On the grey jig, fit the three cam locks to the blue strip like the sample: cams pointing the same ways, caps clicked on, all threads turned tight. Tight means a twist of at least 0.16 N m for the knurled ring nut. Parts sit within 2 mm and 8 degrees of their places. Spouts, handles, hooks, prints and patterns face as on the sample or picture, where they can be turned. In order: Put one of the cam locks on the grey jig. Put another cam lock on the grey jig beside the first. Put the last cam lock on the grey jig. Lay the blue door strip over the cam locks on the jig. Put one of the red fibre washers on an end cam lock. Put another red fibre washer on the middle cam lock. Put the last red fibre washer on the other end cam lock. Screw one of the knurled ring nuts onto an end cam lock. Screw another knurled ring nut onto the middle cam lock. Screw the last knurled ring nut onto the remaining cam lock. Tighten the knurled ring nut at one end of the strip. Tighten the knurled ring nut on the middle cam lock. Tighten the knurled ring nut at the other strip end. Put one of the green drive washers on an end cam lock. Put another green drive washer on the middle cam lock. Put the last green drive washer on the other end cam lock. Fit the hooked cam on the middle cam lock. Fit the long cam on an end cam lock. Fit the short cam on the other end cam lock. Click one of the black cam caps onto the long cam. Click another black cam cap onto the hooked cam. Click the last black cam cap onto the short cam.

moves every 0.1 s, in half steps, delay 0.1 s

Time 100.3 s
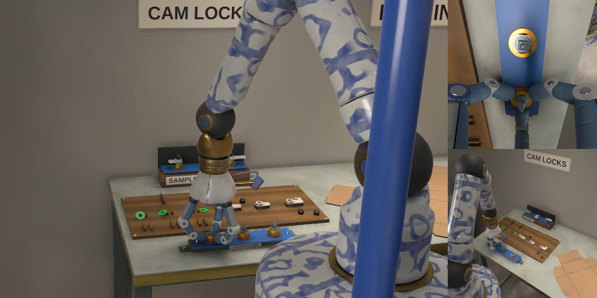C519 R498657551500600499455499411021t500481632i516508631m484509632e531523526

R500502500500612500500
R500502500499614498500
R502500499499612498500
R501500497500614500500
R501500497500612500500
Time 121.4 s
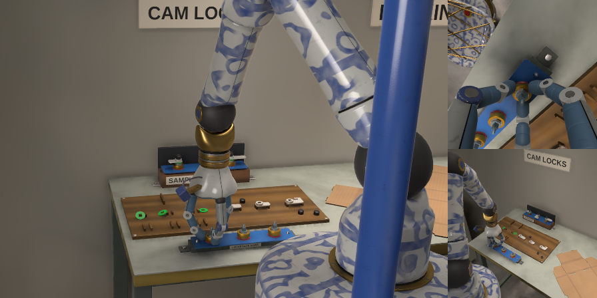C519 R498655552501600499481501598019t500482646i515509646m485510646e519523512

R499500498499616498500
R499500498498616501500
R499500498500616500500
R498500496499616498500
R498500496499618498500i475488485
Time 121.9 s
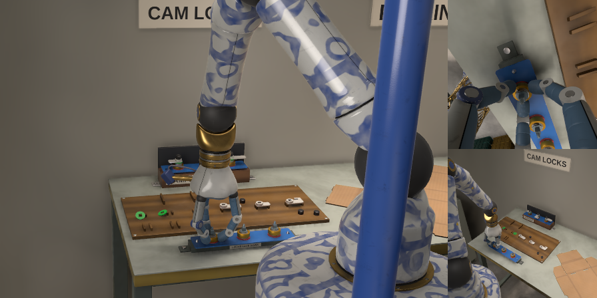C519 R498654552500600499575500566019t500482646i515509646m486510646e512525506

R499500498497616499500
R499500498497616499500
R499500498499616498500
R498502496499616498500
R497500499499616498500i474489484
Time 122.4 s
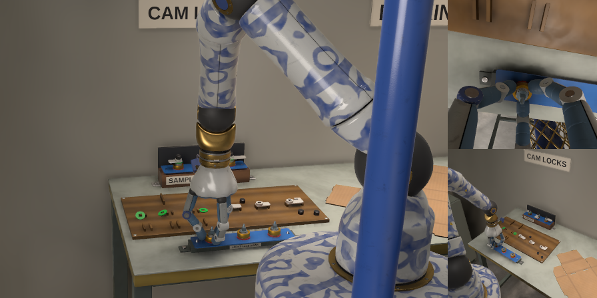C519 R498654552500600499596499471019t500482646i516507646m486510646e505529499

R497500499499592498500
R497500499500548500500
hold
Ri474490484
hold
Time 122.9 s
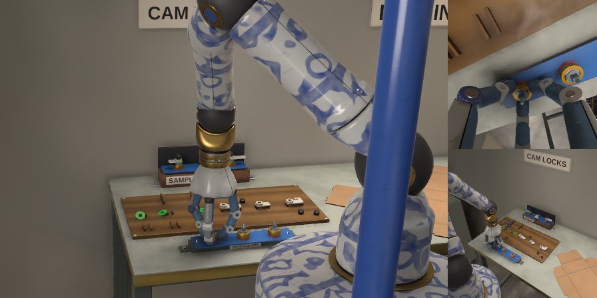C519 R498654552500600499576499436019t500482646i515509646m485509646e502532496

R500500500500500500500
hold
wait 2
Rt500511495i484493492m515491492
Rt500502499i497499499m503498499
Rt500499500i501500500m499500500
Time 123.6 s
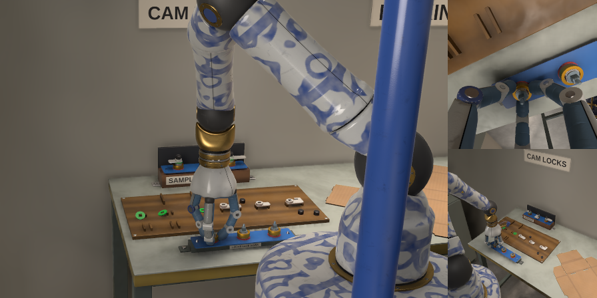C519 R498654552501600499577499436020t500482646i515510646m484509646e502531496

Rt500499500i501501500m499501500
Rt500498500i502501500m499501500
Ri501501500
hold
Rt500499500m499501499
R498498501501486502500t500496500i503503500m497503499
R498490501503442501500m496503499
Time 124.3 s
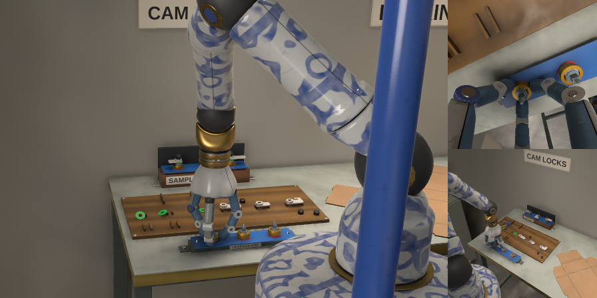C519 R498654552500600499580499439025t500478646i517511646m482510646e503531496

R498486501503402501500i504503500m498502500
R498490501503384501500i502501500m498501501
R499496503501382502500
R501498502501382502500t500500501i501499501m499500501
R500500500501382502500
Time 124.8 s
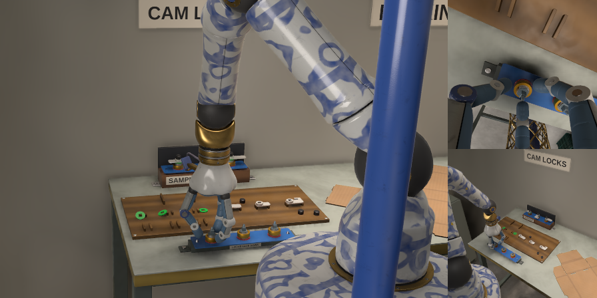C519 R498653552500600500594500534033t500476646i521513646m479512646e511525502

R500500500500380500500
R500498500500380500500
R500498500500382500500
R500500500500380500500
R501500502500382500500
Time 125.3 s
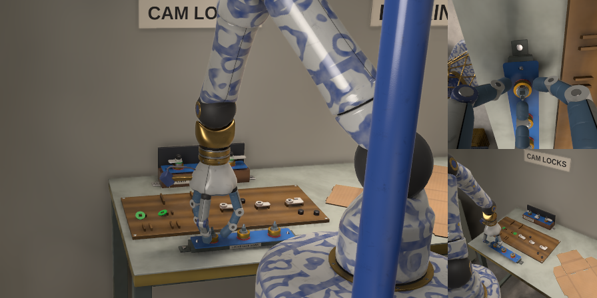C519 R498653552501600500501500600033t500476647i521512647m479512647e519522510

R500500500500380500500
R500500500500380500500
R500500500500382500500
R500500500498380501500
R500500500498382501500
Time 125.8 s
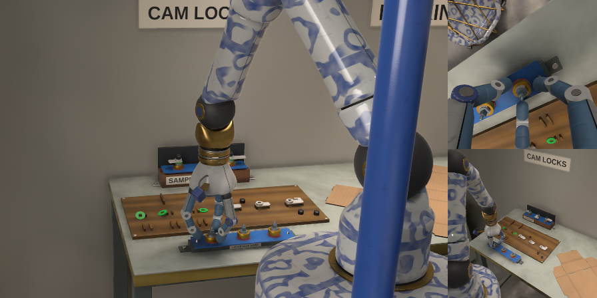C519 R498653551500600500417500556033t500476647i521512647m479512647e526520517

R500498500500382500500
R500498500500382500500
R502500499500382500500
R502500499500382500500
R500500500500382500500e522502521
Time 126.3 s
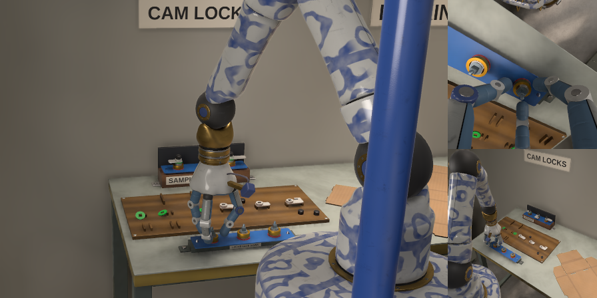C519 R498653551500600499412500452033t500476647i521512647m479512647e533521524

R500500500500382500500
R500500500500380500500
R500500500500380500500
R500500500501382502500
R502504499500382500500t500502499i498499499m502499499
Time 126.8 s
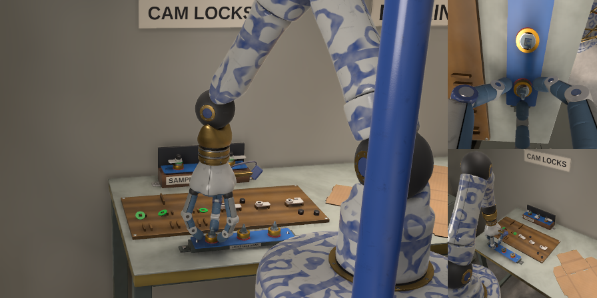C519 R498653551500600499503499400033t500476647i521512647m479512647e540522530

R502510499500380500500t500506498i493496497m506496498
R500514500500398500500t500504500i496498500m503498500
R500508500500446500500t500504501i497498501m503498501
R500502500t500498501i502501501m499501501
Rt500505497i493495496m508496496
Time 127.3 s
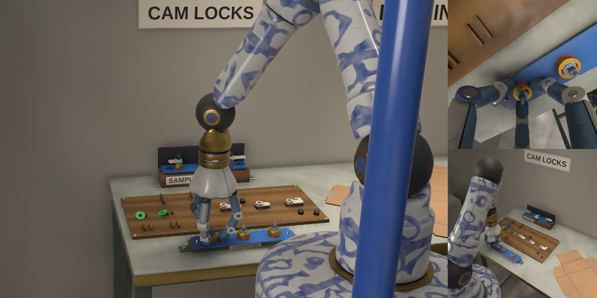C519 R498654551500600499566500425024t500480647i517511647m482510647e544525536

Rt500512493i484490490m517491490
Rt500519490i477486485m523487485
Rt500517491
R500500500500500500500t500516492i479488487m521489487
hold
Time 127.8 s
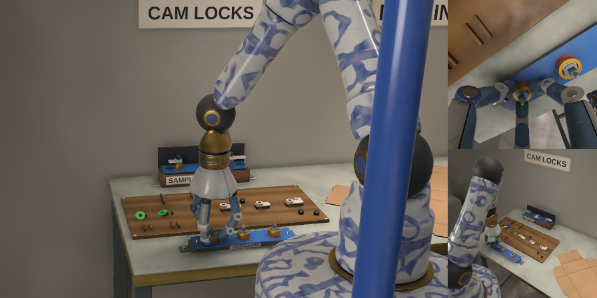C519 R498655551500600499566500424020t500482645i515509645m484509645e544525536

hold
R500500500498518501500
R500500500498558501500
R500500500500594500500
R499500498500608500500
R499500498500610500500
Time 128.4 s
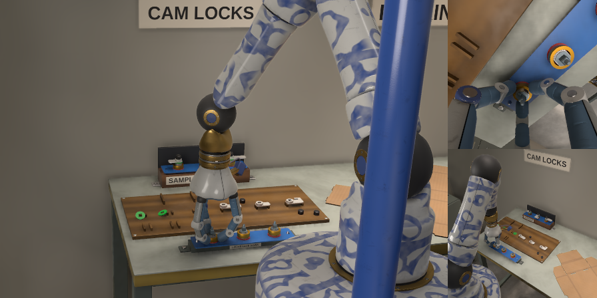C519 R498655551499600499514499401020t500482645i516509645m485509645e540524532

R500500500497612499500
R499500498497612499500
R499500498500610500500
R499500498500610500500
R499500498498608501500
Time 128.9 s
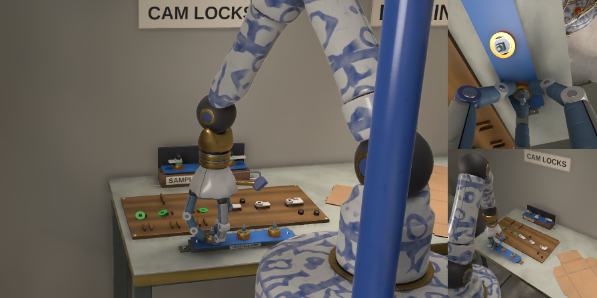C519 R498655551499600499430499429020t500482645i515509645m485509645e534522526

R499500498497610499500
R499500498497612499500
R499500498498612501500
R499500498498612501500
R497500499497610499500
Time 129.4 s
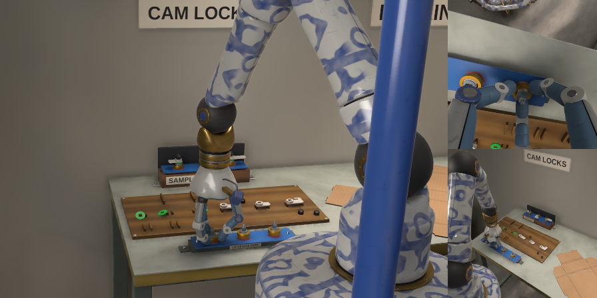C519 R498655551499600499403500523020t500482645i515509645m484509645e528521520

R497500499499610498500
R499500498499610498500
R499500498498610501500
R499500498498610501500
R498500496499610498500
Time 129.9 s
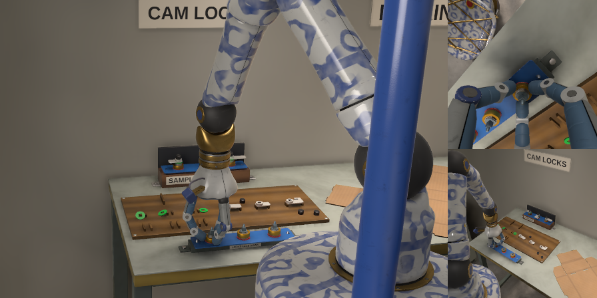C519 R498655552499600499468501595020t500482645i515509645m485509645e521522515

R498500496499602498500
R499500498497586499500
R499500498498570501500
R499500498500564500500m519485487
R501500497499562498500i477492486m518483487
